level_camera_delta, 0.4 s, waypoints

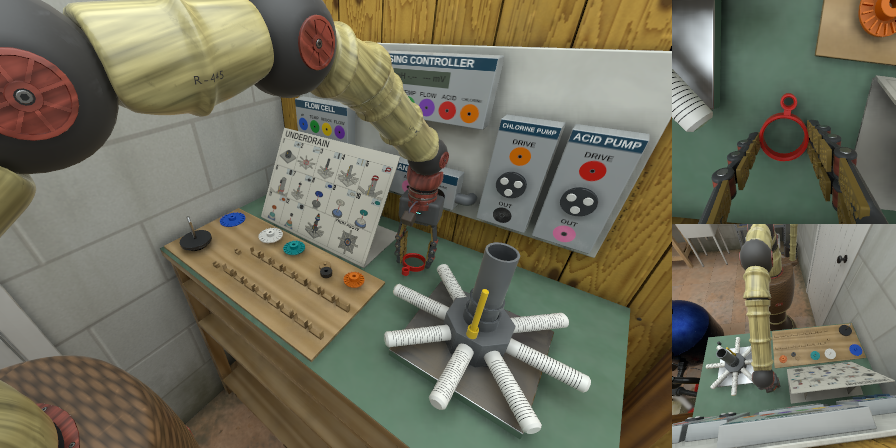R 187 537 636, 1 100 1, -86 1 50, 57. Base. Camera 571, -2 56 83, 100 3 0

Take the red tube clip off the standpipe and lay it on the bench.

R501507502500500500492
